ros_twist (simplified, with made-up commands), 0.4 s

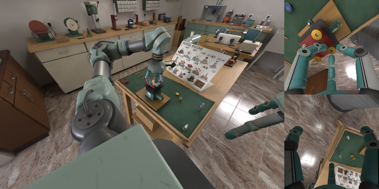R 383 -3 292, 0 0 -100, 0 100 0, 142, tips 0 -82 147, 71 41 147, -71 41 147. L 375 428 178, 0 0 -100, 4 -100 0, 28, tips 0 22 146, 19 -11 146, -19 -11 146. Base. Head 59 45. Camera 68 72 537, 37 61 -70, 85 -52 0

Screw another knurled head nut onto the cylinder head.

right_twist: {linear: {x: 0.000, y: 0.000, z: 0.000}, angular: {x: 0.00, y: 0.00, z: 0.00}}
right_gripper: {position: 0.142}
right_thumb: {thumb_x: 0.000, thumb_y: 0.000, thumb_z: 0.000}
right_index: {index_x: 0.000, index_y: 0.000, index_z: 0.000}
right_middle: {middle_x: 0.000, middle_y: 0.000, middle_z: 0.000}
left_twist: {linear: {x: 0.000, y: 0.002, z: 0.002}, angular: {x: 0.00, y: 0.00, z: 2.03}}
left_gripper: {position: 0.028}
left_thumb: {thumb_x: 0.000, thumb_y: 0.000, thumb_z: 0.000}
left_index: {index_x: 0.000, index_y: 0.000, index_z: 0.000}
left_middle: {middle_x: 0.000, middle_y: 0.000, middle_z: 0.000}
cmd_vel: {linear: {x: 0.000, y: 0.000}, angular: {z: 0.000}}
head: {pan: 0.00, tilt: 0.00}
